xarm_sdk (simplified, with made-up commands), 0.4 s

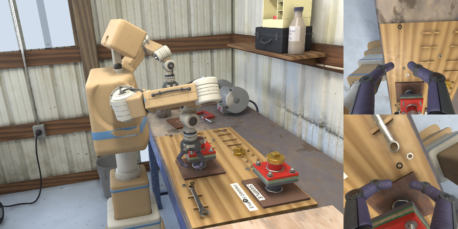R 282 -178 83, 0 1 -100, -83 56 1, 31, tips 0 -24 130, 0 23 130. L 300 295 242, 0 0 -100, 100 0 0, 27, tips 0 22 146, 0 -21 147. Base. Camera -5 -1338 740, 17 93 -32, 98 -20 -7
right.set_servo_cartesian([282.0, -177.9, 82.9, 179.7, 0.1, -123.8])
right.set_gripper_position(207)
right.move_thumb(0.0, -24.2, 130.1)
right.move_index(0.0, 23.2, 130.5)
left.set_servo_cartesian([300.0, 295.3, 241.9, 179.8, 0.0, 90.1])
left.set_gripper_position(182)
left.move_thumb(0.0, 22.2, 146.2)
left.move_index(0.0, -21.4, 146.7)
base.move(0.0, 0.0, 0.0)

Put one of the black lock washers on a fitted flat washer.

right.set_servo_cartesian([277.2, -193.8, 39.4, 179.9, 0.1, -120.1])
right.move_thumb(0.0, -23.9, 130.1)
right.move_index(0.0, 23.1, 130.3)
left.set_servo_cartesian([300.1, 295.7, 241.7, 179.9, 0.0, 90.1])
left.set_gripper_position(181)
left.move_thumb(0.0, 21.9, 145.6)
left.move_index(0.0, -22.2, 146.4)
base.move(-0.1, 0.0, 0.0)
